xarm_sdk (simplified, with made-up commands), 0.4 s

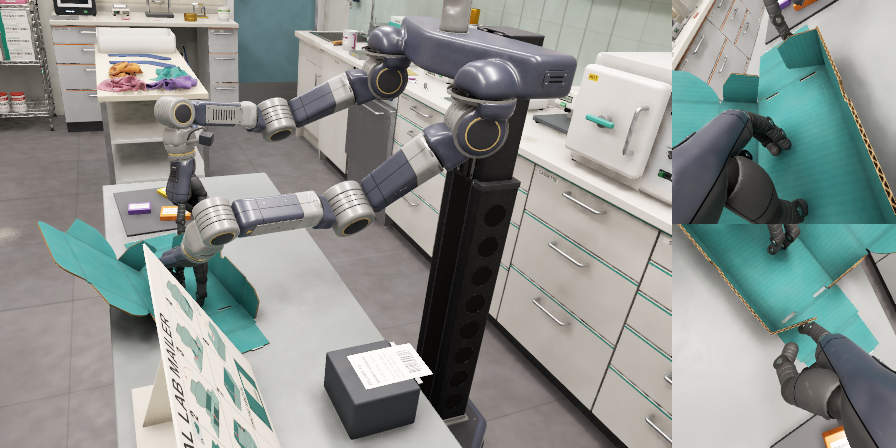R 547 -112 945, -60 -19 -78, 64 47 -60, 0, tips 38 83 86, 25 139 101, 5 40 64, -9 37 59, -21 38 54. L 619 115 877, 1 0 -100, -50 87 0, 56, tips 14 -11 125, 24 -82 125, 7 -83 125, -10 -40 66, -21 -39 59. Base. Camera 692 1060 1519, -33 -83 -46, -94 34 7
right.set_servo_cartesian([546.8, -111.9, 945.1, -142.2, -9.2, 119.4])
right.set_gripper_position(0)
right.move_thumb(38.1, 82.8, 86.0)
right.move_index(25.3, 139.1, 101.1)
right.move_middle(5.4, 39.8, 63.9)
right.move_ring(-9.5, 37.4, 58.6)
right.move_little(-21.1, 37.8, 54.4)
left.set_servo_cartesian([619.1, 114.9, 877.3, -179.9, 0.3, -150.3])
left.set_gripper_position(499)
left.move_thumb(14.1, -11.1, 124.5)
left.move_index(23.6, -81.8, 125.4)
left.move_middle(6.7, -83.0, 125.2)
left.move_ring(-10.2, -40.1, 66.2)
left.move_little(-21.1, -39.1, 59.5)
base.move(0.0, 0.0, 0.0)

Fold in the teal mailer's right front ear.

right.set_servo_cartesian([557.1, -64.3, 948.8, -131.9, -8.7, 119.1])
right.move_thumb(38.0, 82.6, 86.6)
right.move_index(28.5, 140.9, 100.0)
right.move_middle(5.5, 39.4, 64.4)
right.move_ring(-9.7, 37.6, 58.8)
right.move_little(-20.8, 37.7, 54.6)
left.set_servo_cartesian([616.1, 117.5, 861.7, -180.8, -0.1, -150.7])
left.set_gripper_position(566)
left.move_thumb(11.2, -5.1, 124.5)
left.move_index(24.0, -82.0, 126.1)
left.move_middle(7.3, -86.0, 126.0)
left.move_ring(-10.2, -40.1, 66.3)
left.move_little(-21.4, -38.6, 60.0)
base.move(0.1, 0.2, 0.0)
